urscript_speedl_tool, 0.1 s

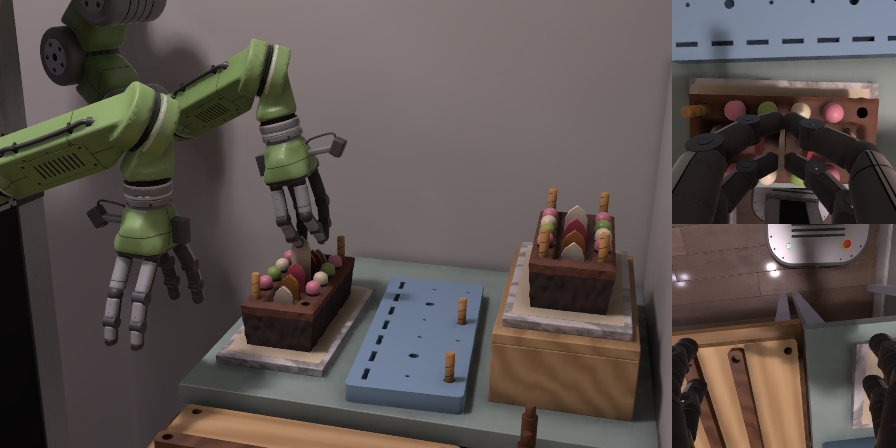R -231 470 1031, 0 100 0, 36 0 93, 126, tips 18 -74 147, 18 74 147, -18 74 147, -18 -74 147. L -39 436 1234, 25 97 -7, -28 0 -96, 0, tips 18 6 146, 18 -7 146, -18 -10 146, -18 7 147. Base. Camera 587, 0 32 95, 100 0 0

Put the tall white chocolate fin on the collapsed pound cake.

speedl(in_tool([0.000, 0.000, 0.000, 0.00, 0.00, 0.00]), a=5) # right
rq_move(0) # right
set_thumb([0.000, 0.000, 0.000]) # right
set_index([0.000, 0.000, 0.000]) # right
set_middle([0.000, 0.000, 0.000]) # right
set_ring([0.000, 0.000, 0.000]) # right
speedl(in_tool([-0.015, 0.003, 0.016, 0.00, 0.00, 0.00]), a=5) # left
rq_move(255) # left
set_thumb([0.000, 0.000, 0.000]) # left
set_index([0.000, 0.000, 0.000]) # left
set_middle([0.000, 0.000, 0.000]) # left
set_ring([0.000, 0.000, 0.000]) # left
set_base([0.000, 0.000, 0.00])
